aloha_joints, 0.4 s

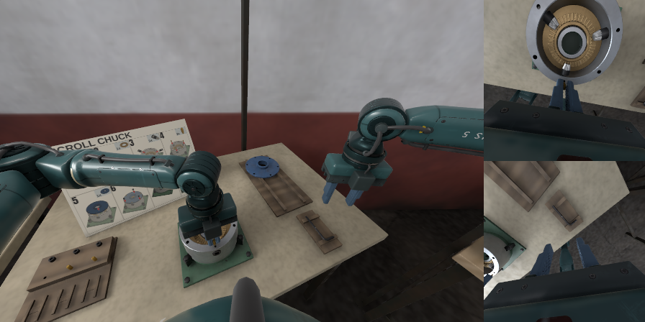R joints 116 57 -110 119 -77 85 -115, 391 -232 202, 0 0 -100, -10 -100 0, 46. L joints 86 32 -89 126 87 -91 117, 320 76 133, 0 0 -100, 39 -92 0, 7. Torso joints 430. Base. Camera 116 2 522, 80 2 -60, 2 -100 0
[1.502, 0.561, -1.555, 2.205, 1.515, -1.586, 2.045, 0.06, 2.032, 0.988, -1.928, 2.075, -1.342, 1.485, -2.014, 0.42, 0.430, 0.000, 0.000, 0.000]

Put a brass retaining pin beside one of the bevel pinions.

[1.483, 0.561, -1.574, 2.209, 1.477, -1.574, 2.049, 0.00, 2.031, 0.988, -1.928, 2.074, -1.342, 1.485, -2.014, 0.42, 0.430, 0.000, 0.000, 0.000]
